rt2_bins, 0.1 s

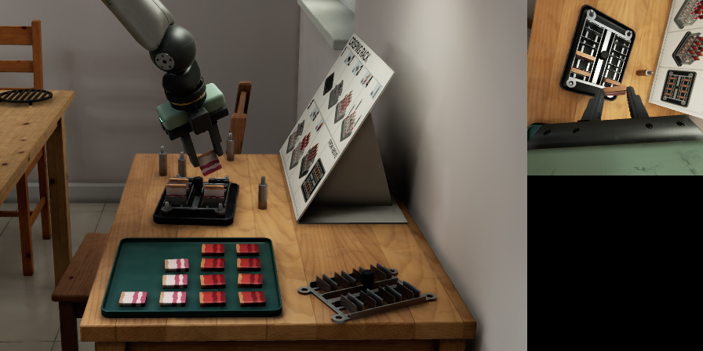R 581 94 129, 23 36 -90, 89 29 35, 37. Base. Camera 600 -1338 564, 6 95 -31, 100 -5 2

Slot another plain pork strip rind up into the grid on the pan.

0 131 134 127 137 137 121 173 128 128 128
